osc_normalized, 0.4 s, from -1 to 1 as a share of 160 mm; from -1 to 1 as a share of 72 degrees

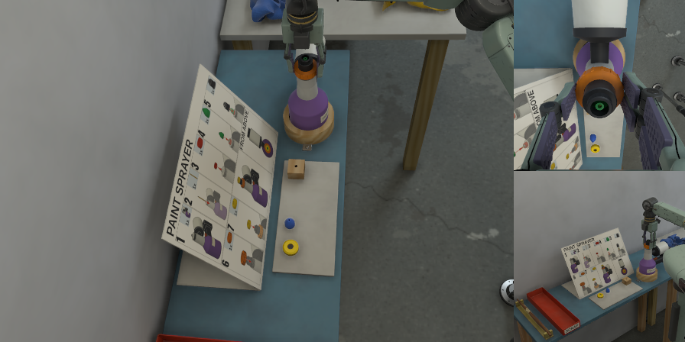R 813 -17 232, 0 0 -100, -91 -41 0, 53. Base. Camera 380 692 1143, 36 -39 -85, -85 -52 -12

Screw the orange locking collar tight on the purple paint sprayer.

[0.002, 0.000, -0.002, -0.004, 0.005, -0.654, 0.27, 0.000, 0.000, 0.000]
